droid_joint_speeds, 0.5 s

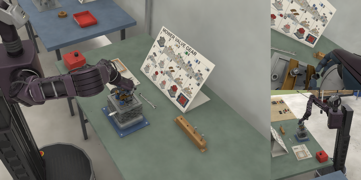R joints 125 34 -132 126 61 -62 108, 476 -110 188, 0 0 -100, 99 -15 0, 8, tips 15 25 91, 15 55 91, 6 36 62, -9 34 55, -18 33 50. Torso joints 652. Base. Camera 269 -965 1080, 20 68 -70, 96 -27 1

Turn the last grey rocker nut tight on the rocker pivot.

[-0.23, 0.44, 0.24, -0.36, 1.04, 0.83, -2.85, 0.89, 0.000, 0.000, 0.000, 0.000, 0.000, 0.000, 0.000, 0.000, 0.000, 0.000, 0.000, 0.000, 0.000, 0.000, 0.000, -0.003, 0.000, 0.000, 0.000]
